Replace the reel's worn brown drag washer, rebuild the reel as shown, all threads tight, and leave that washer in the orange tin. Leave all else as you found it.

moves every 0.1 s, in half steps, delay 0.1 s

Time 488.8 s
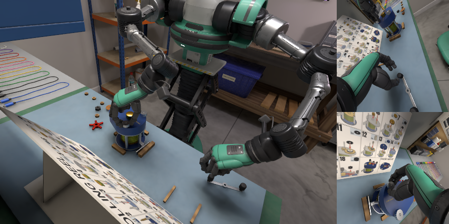C537 R473596354496600499402496479016t513530624i523561625m506561625r489543556l478542551e463538435 L547612327497600501597503478031t515476624i524430626m506430625r490460566l478461559e621540379

Rt500499500i500501500m500501500
Rt500499500i500501500m500502500
Rt501498500i500502500m500502500
R501502502500502500500t501498500i500503500m500503500
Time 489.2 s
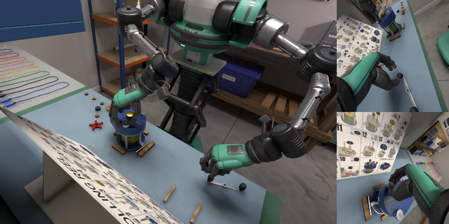C537 R473596353496600499402496479018t512529624i523562625m506562625r489543556l478542551e463538435 L547612327497600501597503478031t515476624i524430626m506430625r490460566l478461559e621540379

Rt501498500i500502500
Rt501497500
hold
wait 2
R499498498502456499500t500497500
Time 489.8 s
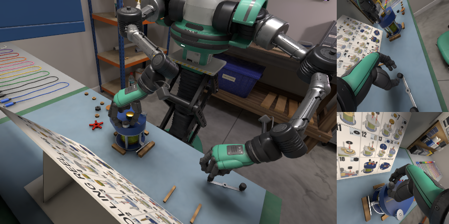C537 R473596354496600499402496480023t512527624i523565625m506565625r489543556l478542551e463538435 L547612327497600501597503478031t515476624i524430626m506430625r490460566l478461559e621540379

R499494498501414497500
R498494501499398498500t500498500e404486555
R498498501499396498500t501501500i500501500m500502500r500500503l501498503
R501502502499396498500t502502500i500502500r500499503l500499503e428490558
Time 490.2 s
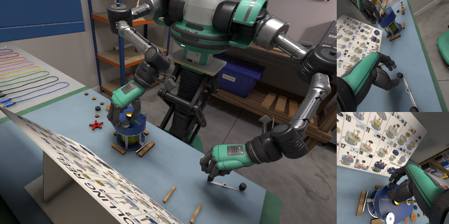C537 R474596353498600499423497436026t512524624i523565625m506565625r489543556l478542551e449537442 L547612327497600501597503478031t515476624i524430626m506430625r490460566l478461559e621540379

R500502500497404499500t502502501i500499501m501498501r501498510l501498508
R500500500497440499500t502504501i500497501m501496501
R500500500499476498500t501504500i500496500m500495500
Rt500505500i500496500
